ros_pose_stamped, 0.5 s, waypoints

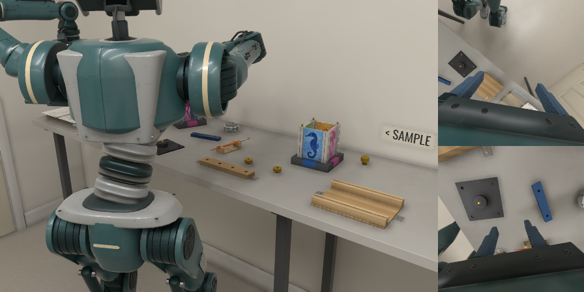R 506 -28 107, 1 -2 -100, 84 -55 2, 55. L 367 319 285, 0 0 -100, 0 100 0, 110. Base. Camera -944 -407 562, 92 16 -35, 17 -99 -1
right_pose: {position: {x: 0.5063, y: -0.0281, z: 0.1075}, orientation: {x: 0.880, y: 0.475, z: -0.002, w: 0.011}}
right_gripper: {position: 0.0554}
left_pose: {position: {x: 0.3673, y: 0.3185, z: 0.2848}, orientation: {x: -0.001, y: 1.000, z: 0.000, w: 0.000}}
left_gripper: {position: 0.1100}
base: {forward: 0.0000, left: 0.0000, turn_left: 0.000}

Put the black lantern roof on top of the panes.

right_pose: {position: {x: 0.4782, y: 0.0590, z: 0.0654}, orientation: {x: 0.903, y: 0.429, z: 0.001, w: 0.008}}
